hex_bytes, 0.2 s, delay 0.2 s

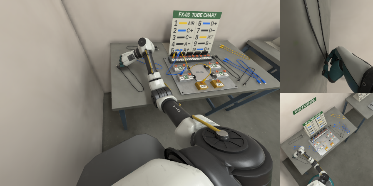R -90 472 558, -49 71 50, -71 0 -70, 2, tips 18 34 106, 18 58 107, 7 44 71, -10 40 62, -21 39 56. Base. Head -27 48. Camera 486, 6 84 55, 100 -8 0

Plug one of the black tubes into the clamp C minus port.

7FB7FE7FC800800800FFF8008008008008008008018007E78018007F07FD8027ED800800800800800
